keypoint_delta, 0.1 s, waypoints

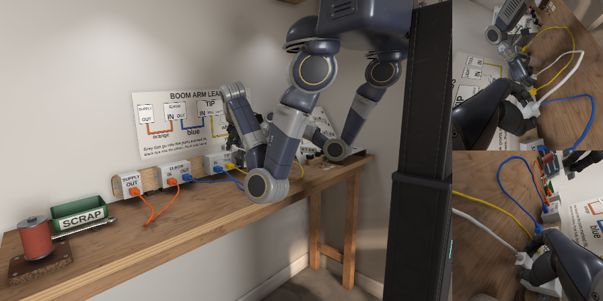R 67 310 1131, -27 90 35, -80 -1 -61, 25, tips 15 26 124, 23 65 126, 7 66 124, -10 43 56, -22 42 51. L 11 187 934, -40 88 25, -54 0 -84, 25, tips 15 -25 124, 24 -65 126, 6 -66 125, -10 -43 56, -22 -42 51. Base. Camera 1250, -1 21 98, 100 6 0

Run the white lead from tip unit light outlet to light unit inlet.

R499500501490501493512501509t501513497i499492498m500496499r500499500l500500500 L500500500508500511492500487t501488497i499508498m500506498r500501500l501501501 B500500501
